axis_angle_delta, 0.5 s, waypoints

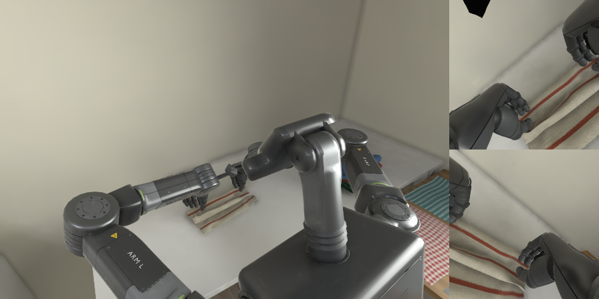R 571 -158 44, 1 0 -100, 100 -7 1, 10, tips 15 36 124, 21 60 125, 4 61 125, -13 62 122, -28 64 109. L 568 12 46, 2 0 -100, -100 7 -2, 12, tips 15 -34 124, 21 -60 125, 4 -61 125, -12 -62 122, -28 -64 109. Base. Camera -58 285 675, 73 -45 -51, -55 -84 -5

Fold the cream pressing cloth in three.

right position: 0.3 0.0 -0.1; gripper: 1.4; thumb: 0.0 -0.3 0.1; index: 0.0 0.2 0.0; middle: 0.0 0.1 0.1; ring: 0.0 0.0 0.0; little: 0.0 0.0 0.0
left position: 0.3 0.0 -0.1; gripper: 1.4; thumb: 0.0 0.2 0.0; index: 0.0 -0.1 0.0; middle: 0.0 0.0 0.0; ring: 0.0 0.0 0.0; little: 0.0 0.0 0.0
base: 0.0 0.0 0.0
